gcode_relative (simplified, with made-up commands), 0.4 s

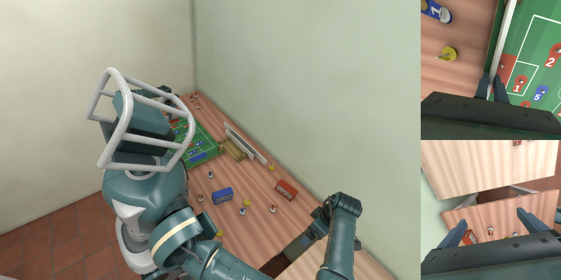R 461 -389 208, 0 0 -100, -100 -3 0, 110. L 346 661 53, 0 1 -100, 1 -100 -1, 13. Base. Camera 10 -395 925, 38 59 -72, 85 -53 1

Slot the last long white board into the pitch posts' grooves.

T2 G91 G1 X0.1 Y-0.5 Z13.0 A0.0 B0.0 C0.0 S19.3
